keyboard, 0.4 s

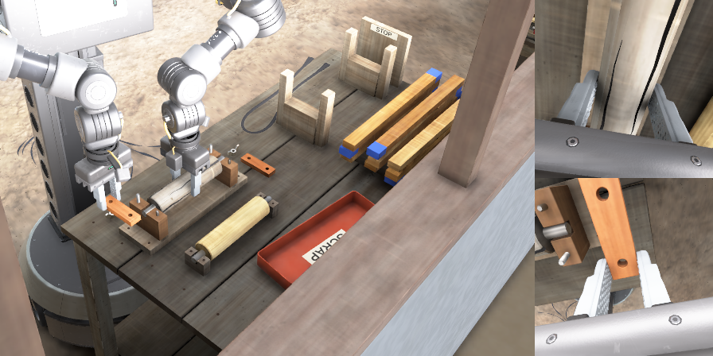R -278 1025 1040, 0 100 0, -64 0 -77, 28. L -128 1091 1167, 0 100 0, 78 0 -63, 51. Base. Camera 1164, 4 67 74, 100 -6 0

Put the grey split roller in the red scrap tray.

R> x28 L> r6 x10
